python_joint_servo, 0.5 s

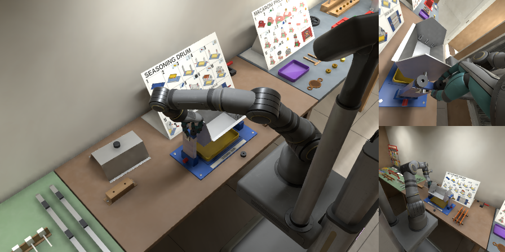R joints -67 36 -40 79 3 104 145, 377 200 187, -1 1 -100, -49 -87 0, 16, tips 13 20 104, 14 59 106, 6 37 53. Torso joints 519. Base. Camera -241 804 1116, 50 -48 -72, -69 -72 -1
arm.servo_j([-1.170, 0.632, -0.705, 1.379, 0.054, 1.815, 2.532])
arm.gripper.move(0.016)
arm.move_thumb(0.013, 0.020, 0.104)
arm.move_index(0.014, 0.059, 0.106)
arm.move_middle(0.006, 0.037, 0.053)
torso.move(0.519)
base.move(0.000, 0.000, 0.000)

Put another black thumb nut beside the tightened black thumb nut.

arm.servo_j([-1.410, 0.146, -0.606, 1.946, -0.604, 1.176, 1.871])
arm.gripper.move(0.017)
arm.move_thumb(0.012, 0.019, 0.104)
arm.move_index(0.013, 0.060, 0.105)
arm.move_middle(0.006, 0.037, 0.060)
